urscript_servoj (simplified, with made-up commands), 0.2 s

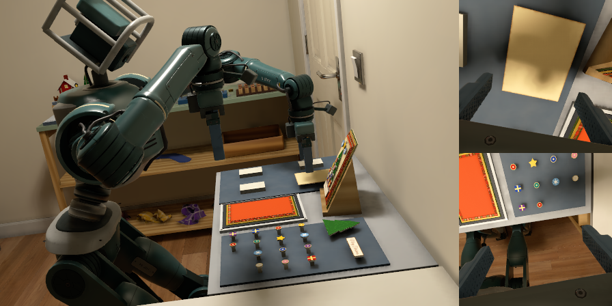R joints 115 70 -78 120 -62 114 -125, 319 -293 242, 0 2 -100, 6 -100 -2, 110. L joints 102 12 -108 71 -73 80 -124, 530 37 62, -1 0 -100, 0 -100 0, 102. Torso joints 289. Base. Camera 388 -1293 535, -5 95 -30, 99 0 -15
right: servoj([2.0027, 1.2220, -1.3577, 2.1022, -1.0785, 1.9962, -2.1902])
right: rq_move(0)
left: servoj([1.7827, 0.2024, -1.8788, 1.2436, -1.2789, 1.3991, -2.1595])
left: rq_move(19)
set_torso([0.289])
set_base([0.000, 0.000, 0.0000])

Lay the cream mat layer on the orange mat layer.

left: servoj([1.7713, 0.2041, -1.8844, 1.2502, -1.2880, 1.3858, -2.1542])
